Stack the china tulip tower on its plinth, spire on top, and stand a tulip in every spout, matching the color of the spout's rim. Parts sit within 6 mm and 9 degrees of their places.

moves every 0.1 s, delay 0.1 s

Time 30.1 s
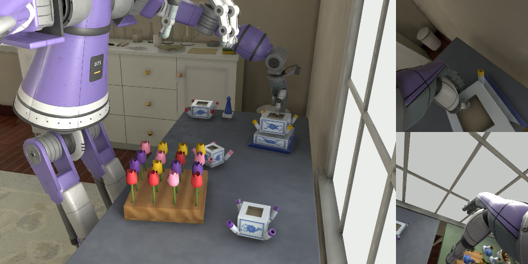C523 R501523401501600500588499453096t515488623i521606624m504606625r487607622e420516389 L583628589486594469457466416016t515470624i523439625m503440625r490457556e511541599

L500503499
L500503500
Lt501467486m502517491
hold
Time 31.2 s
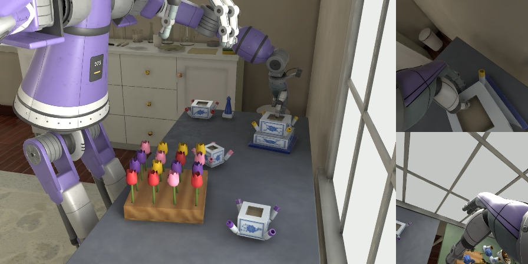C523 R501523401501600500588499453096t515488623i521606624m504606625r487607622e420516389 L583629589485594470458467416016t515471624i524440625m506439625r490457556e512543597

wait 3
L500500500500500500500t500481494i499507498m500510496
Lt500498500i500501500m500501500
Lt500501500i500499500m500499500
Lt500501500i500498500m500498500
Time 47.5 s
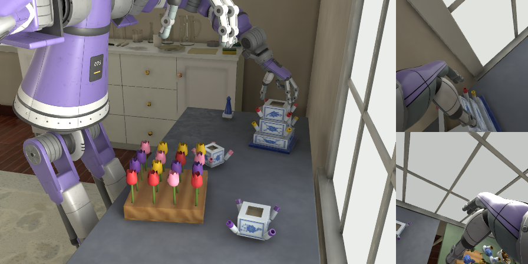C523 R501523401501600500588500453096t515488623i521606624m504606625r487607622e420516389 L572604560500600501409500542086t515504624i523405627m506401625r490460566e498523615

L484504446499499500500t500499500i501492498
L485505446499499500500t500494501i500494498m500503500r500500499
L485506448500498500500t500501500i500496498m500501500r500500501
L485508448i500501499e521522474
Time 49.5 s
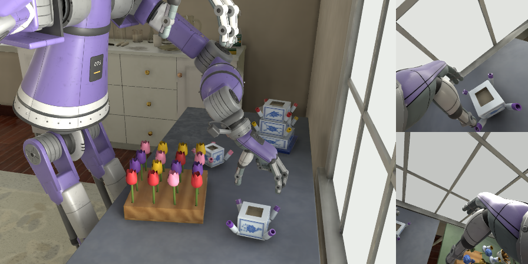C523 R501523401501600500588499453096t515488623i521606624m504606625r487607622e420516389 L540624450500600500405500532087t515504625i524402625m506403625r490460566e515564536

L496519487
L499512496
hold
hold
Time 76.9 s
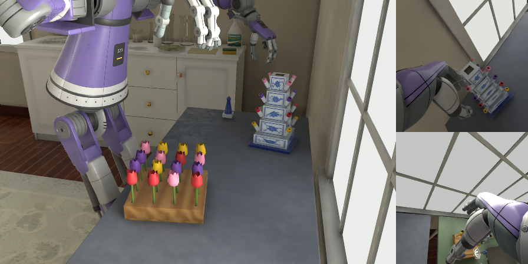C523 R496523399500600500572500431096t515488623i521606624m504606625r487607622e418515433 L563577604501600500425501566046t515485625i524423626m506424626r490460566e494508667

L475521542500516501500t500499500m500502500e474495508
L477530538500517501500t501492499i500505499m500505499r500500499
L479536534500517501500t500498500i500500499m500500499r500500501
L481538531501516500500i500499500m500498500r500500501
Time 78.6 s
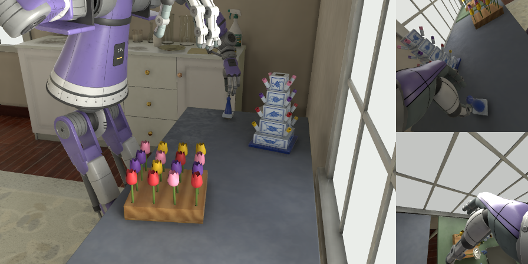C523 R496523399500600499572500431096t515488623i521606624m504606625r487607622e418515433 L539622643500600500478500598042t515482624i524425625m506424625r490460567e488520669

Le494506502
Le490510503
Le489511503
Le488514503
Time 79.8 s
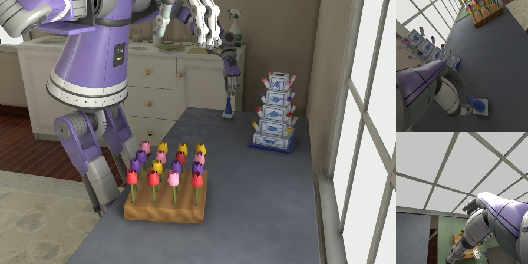C523 R496522399501600499572499431096t515488623i521606624m504606625r487607622e418515433 L539622643500600500478500598042t515482624i524425625m506424625r490460567e474537670

L501507500e494521494
L501515501e495529489
L500523501e492545480
L500527499e494549475
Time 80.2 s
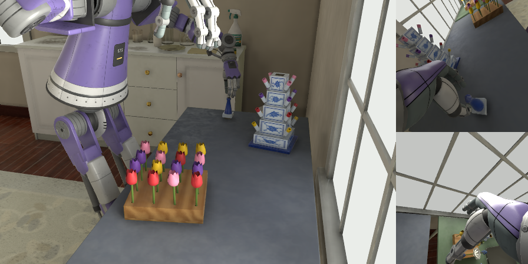C523 R496523399500600500572500431096t515488623i521606624m504606625r487607622e418515433 L539626644500600500478500598042t515482624i524425625m506424625r490460567e471548667

L499529499e498541475
L500527500e502532477
L500525500e504525480
L499520500e503517486
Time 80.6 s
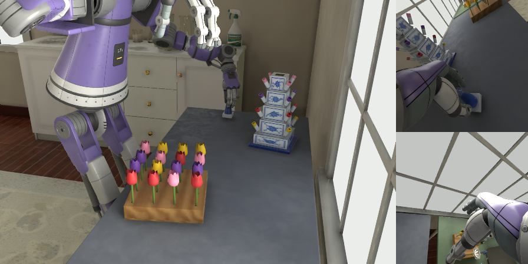C523 R496523399500600499572499431096t515488623i521606624m504606625r487607622e418515433 L539637643500600500478500598042t515482624i524425625m506424625r490460567e469566657

L499511500
hold
hold
Lt500497500i500502500m500502500
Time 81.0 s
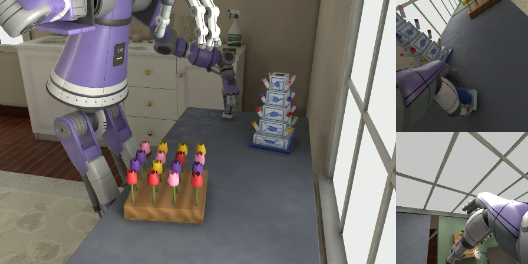C523 R496523399500600499572500431096t515488623i521606624m504606625r487607622e418515433 L539643643500600500478500598042t515482624i524425625m506424625r490460567e470570653

Lt500492500i500508500m500508500
Lt500488500i500512500m500512500
Lt500496500i500502500m500502500r500500499
Lt501485496i499507498m500506497r500500498
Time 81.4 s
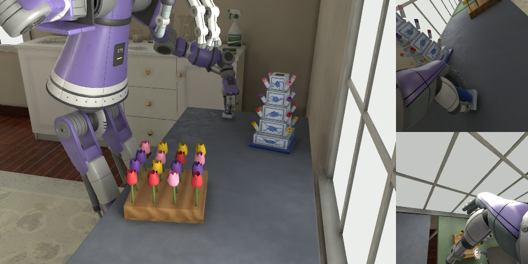C523 R496523399500600499572500431096t515488623i521606624m504606625r487607622e418515433 L539643643500600500478500598026t515474624i524433626m506432626r490460567e470570653

Lt503472490i498512496m499512494r500500497
Lt504464484i498518494m499518492r500500497
Lt503467486r500500497
Lt503467485i497519493m499520492r500500497
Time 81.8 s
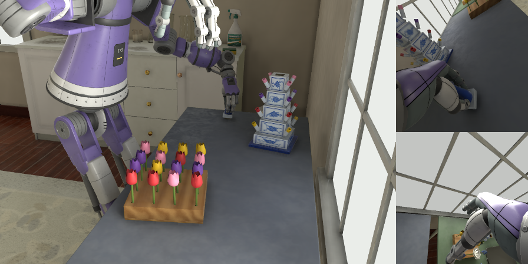C523 R496523399500600499572500431096t515488623i521606624m504606625r487607622e418515433 L539643643500600500478500598022t516469623i524434625m506432625r490460563e470570653

Lr500500497
Lt503468486i497518494m500519492r500500497
Lt503469487i498517495m501518493r500499497
Lt503470488i498516495m501517493r500499497
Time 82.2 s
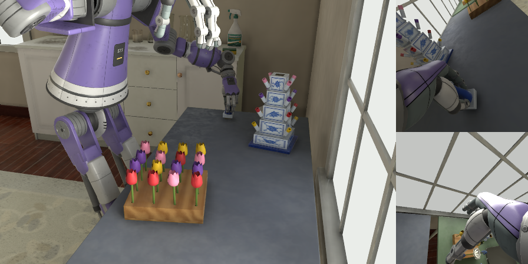C523 R496523399500600500572500431096t515488623i521606624m504606625r487607622e418515433 L539643643500600500478500598021t515470624i523434625m506432625r490460559e470570653

Lt502472488i498515495
Lt502474490i498514495m499516494r500499498
Lt502475491i498513496m499515494
Lt502476491r500499499
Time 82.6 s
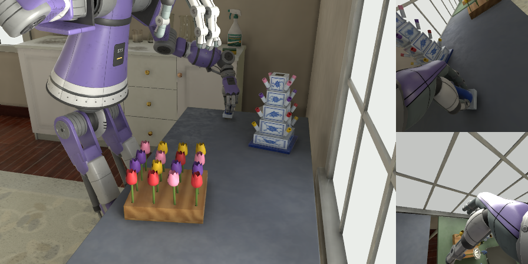C523 R496523399500600500572500431096t515488623i521606624m504606625r487607622e418515433 L539643643500600500478500598022t515470624i524435625m506432625r490458556e470570653

L501498500t502477491i498512496m500514494r500499499
L501494500t501477492m500513495
L501485500e498491508
L500478500e496484514
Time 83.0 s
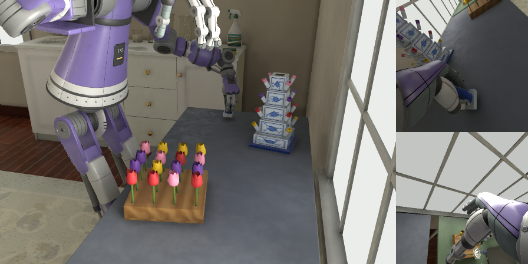C523 R496523399500600499572500431096t515488623i521606624m504606625r487607622e418515433 L539641643500600500478500598022t515470624i524435625m506433625r490457555e470570654

L500476500e496481516
L500481500e498482514
L501488500e500488509
Lt502476491
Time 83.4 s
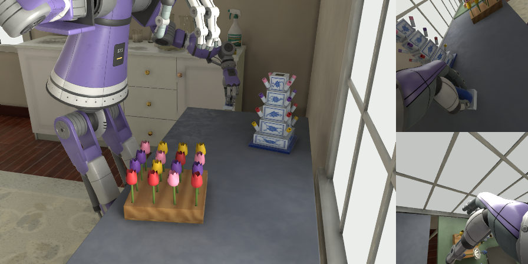C523 R496523399500600500572500431096t515488623i521606624m504606625r487607622e418515433 L539632643500600500478500598022t515471624i524435625m506433625r490457555e468563660

hold
L500499500
Lt503474490i498512496m499514494
L500499499
L502493496500501500500
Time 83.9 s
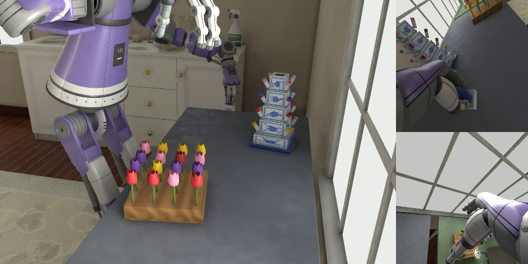C523 R496523399500600499572500431096t515488623i521606624m504606625r487607622e418515433 L539632643500600500478500598022t515470624i523435625m506433625r490457555e468561660

L505485491
L509473485500501500500
L512464480500502500500
L515456477e513476512
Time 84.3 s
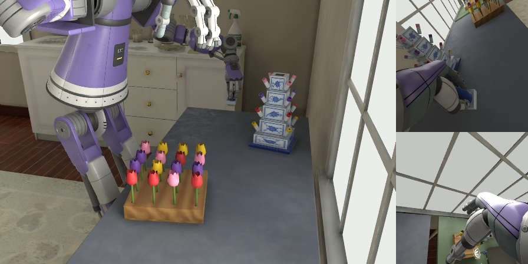C523 R496523399500600499572500431096t515488623i521606624m504606625r487607622e418515433 L542623639500600500479500598022t515470624i523435625m505433625r490457555e469559662

L516454475499502500500e518463516
L517451474499503500500e523455516
L516452473e525456512
L516453473500502501500e523466506
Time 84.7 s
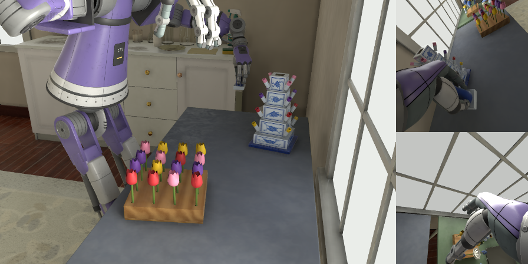C523 R496523399500600499572499431096t515488623i521606624m504606625r487607622e418515433 L549603628500600500483500599022t515470624i523435625m505433625r490457555e476545668

L515453473500503500500e524473501
L517451473
L517453473499502500500
L519458470499502501500
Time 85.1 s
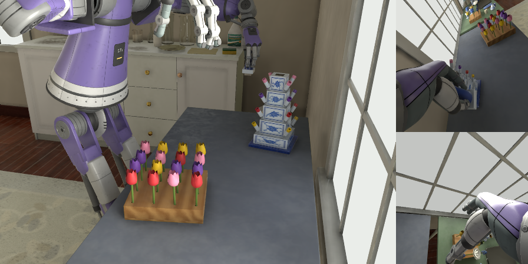C523 R496523399500600499572499431096t515488623i521606624m504606625r487607622e418515433 L555583616500600500486500599022t515470624i523435625m505433625r490457555e486532669

L522461465500503500500
L524471461500503500500
L527479456
L529488454500502500500
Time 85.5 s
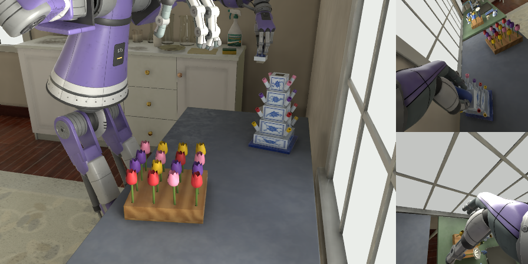C523 R496523399500600499572500431096t515488623i521606624m504606625r487607622e418515433 L565568601500600500490500600022t515470624i523435625m505433625r490457555e500522664

L528494455500502499500t501474490i499514495m500515494
L523501462499502499500
L517508472
L511513484i498512496
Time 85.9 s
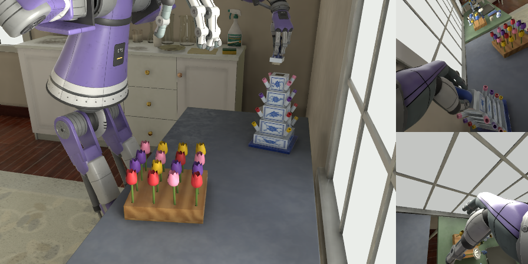C523 R496523399500600499572500431096t515488623i521606624m504606625r487607622e418515433 L575567583500600500493500600021t514470624i524435625m505433625r490457555e517511651

L505516493
L501511498t502475491e503508498
Le501505500
L500500501
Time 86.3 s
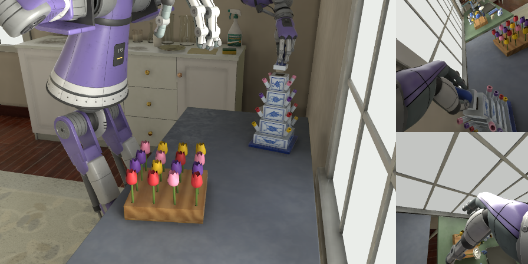C523 R496523399500600499572500431096t515488623i521606624m504606625r487607622e418515433 L577572579500600500493500600022t514470624i524435625m506433625r490457555e521512647

hold
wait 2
L500501500
L500503500
L500505501
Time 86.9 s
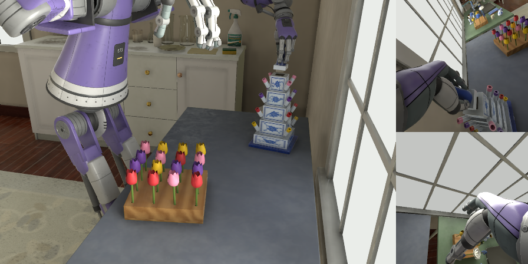C523 R496523399500600499572500431096t515488623i521606624m504606625r487607622e418515433 L577572579500600499493501600022t514471624i524435625m506433625r490457555e521512647

L500505501
L500504501t503475491m500514494
L500505501500499500500
L500505500
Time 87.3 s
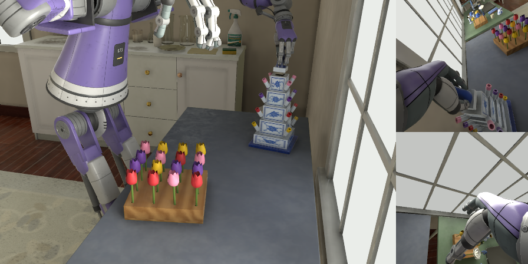C523 R496523399500600499572500431096t515488623i521606624m504606625r487607622e418515433 L577574580500600499493501600022t514471624i524435625m506433625r490457555e521512647

L500505500
L500505500
L500505500
L500504500
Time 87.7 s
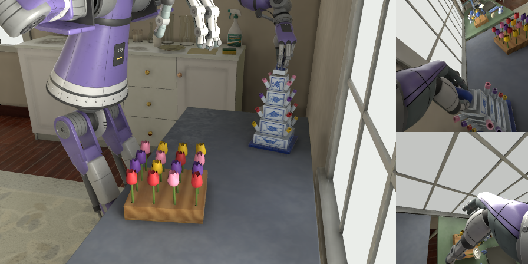C523 R496523399500600499572500431096t515488623i521606624m504606625r487607622e418515433 L577577580500600499492501600022t514471624i524435625m506433625r490457555e521513647

L500504500
L500504500
L500500500
hold
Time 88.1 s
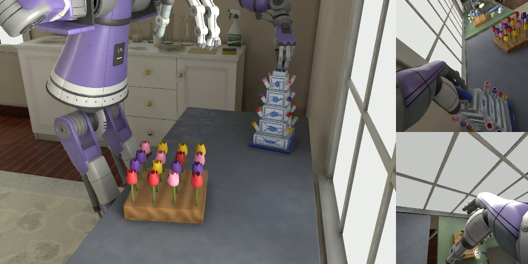C523 R496523399500600499572499431096t515488623i521606624m504606625r487607622e418515433 L577578580501600499492501600022t514471624i524435625m506433625r490457555e521513647

hold
hold
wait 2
Lt503477492i498511497m500513496
Lt501489497i499505499m500506498
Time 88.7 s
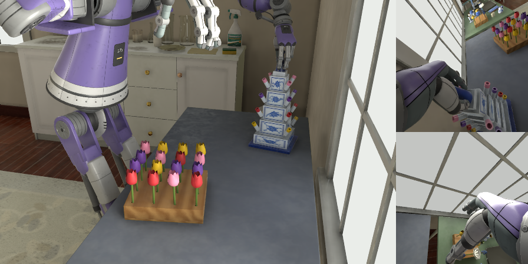C523 R496523399500600500572500431096t515488623i521606624m504606625r487607622e418515433 L577578580500600499492501600022t514471624i524435625m506433625r490457555e521513647

Lt500501500i500500499m500499500
Li500499500
Lt500501500i500499500m500498500
Lt500502500i500498500m500498500
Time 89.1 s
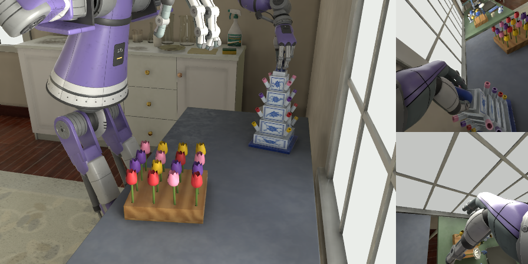C523 R496523399500600499572500431096t515488623i521606624m504606625r487607622e418515433 L577578580500600499492501600026t515473624i524433625m506431625r490457555e521513647

Lt500504500i500497500m500496500
Lt500511500i500490500m500491500r500502505
Lt500509500i500492500m500493500r500502507
Lm500497500r500502508
Lr500501506
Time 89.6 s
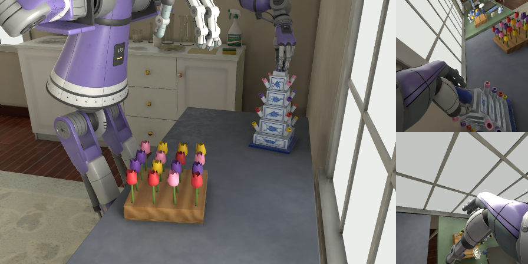C523 R496523399500600499572500431096t515488623i521606624m504606625r487607622e418515433 L577578580500600499492501600042t515481624i524425625m506423625r490459559e521513647

hold
Lr500500502
hold
hold
L500493500
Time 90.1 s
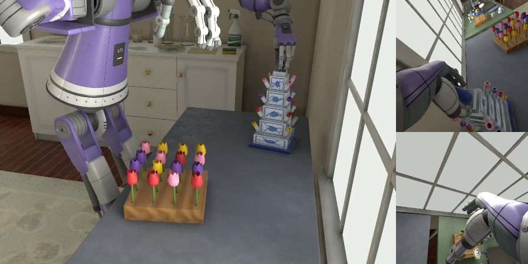C523 R496523399500600499572500431096t515488623i521606624m504606625r487607622e418515433 L577578580500600499492501600045t514483624i524424625m506423625r490460566e521513647

L500484500
L499470500
L499458500
L497450496502499500500
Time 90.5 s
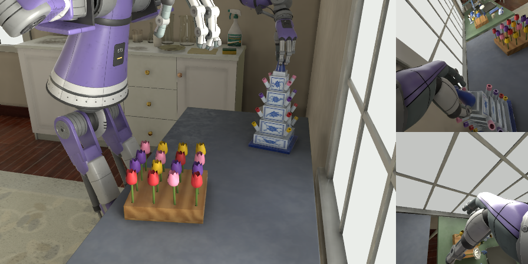C523 R496523399500600500572500431096t515488623i521606624m504606625r487607622e418515433 L577571580500600499492501600045t515483624i524424625m506423625r490460566e520512648

L493449492505497499500t500499500m500501500e498483500
L485466484509494496500i499500500
L478491477513491495500t501488499i499505500m500505499r500500499
L472511469511489495500t500497500i500502500m500503500r500500501
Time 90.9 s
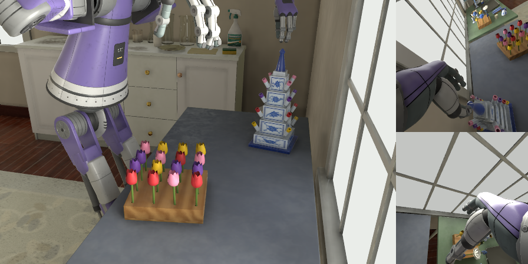C523 R496523399500600499572499431096t515488623i521606624m504606625r487607622e418515433 L574552577503600506487494599044t515483624i524424625m506424625r490460566e519506648

L467521464507488495500t501492499i500504500m500504499r500500499
L465527462502488496500t500503501i500499501m500499501r500500501e508494490
L465528463499488497500i500500501
L466528464496489498500m500499501
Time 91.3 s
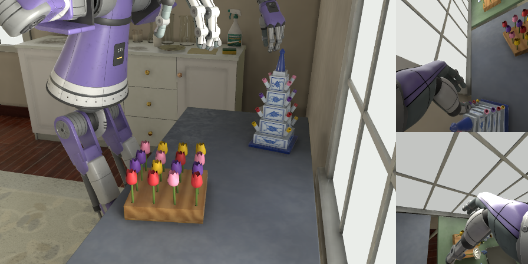C523 R496523399500600499572500431096t515488623i521606624m504606625r487607622e418515433 L561560563508598519470484594033t515476624i524427625m506428625r490460565e521504645

L466528463494489499500i500501500
L466529463494489499500
L468529464493490499500e520504467
L468529464493490499500
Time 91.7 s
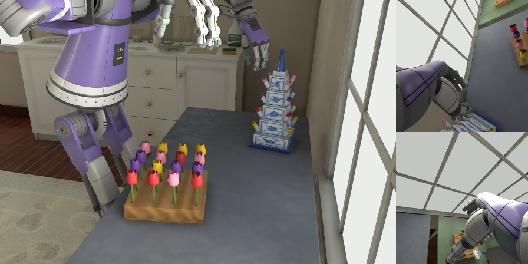C523 R496523399500600499572500431096t515488623i521606624m504606625r487607622e418515433 L546572548508599515455491589037t515479625i524427626m506427626r490460566e528503635

L467528464493490499500
L467528464492490498500
L467529464492490498500
L467529463492490498500e513532443
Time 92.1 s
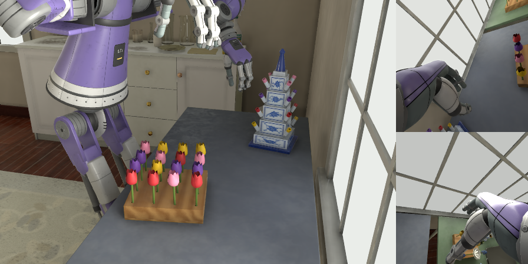C523 R496523399500600499572499431096t515488623i521606624m504606625r487607622e418515433 L532584532509599506443500582037t515479625i524427626m506427626r490460566e537510617

L466529462492490499500e507535439
L467529463493490499500e500540440
L467529465493490498500e493543443
L468529466493491498500e486542447
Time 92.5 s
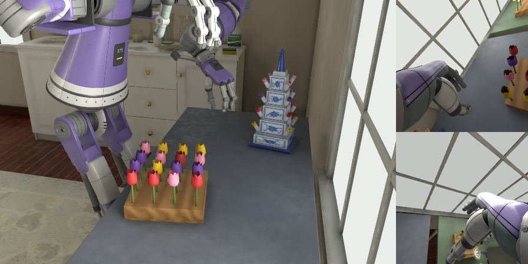C523 R496523399500600499572500431096t515488623i521606624m504606625r487607622e418515433 L518596516510599497432509573037t515479625i524427626m506427626r490460566e540525592

L471529469494492499500e482539455
L480527478496494499500e484531470
L490521488497497499500e489521484
L496513495e495510494
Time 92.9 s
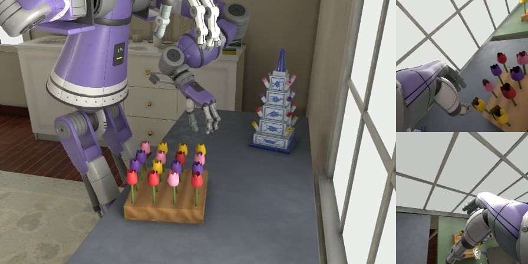C523 R496523399500600499572500431096t515488623i521606624m504606625r487607622e418515433 L506608503513599490424516563037t515479625i524427626m506427626r490460566e533541573

hold
L500501500500500500500
hold
hold
hold
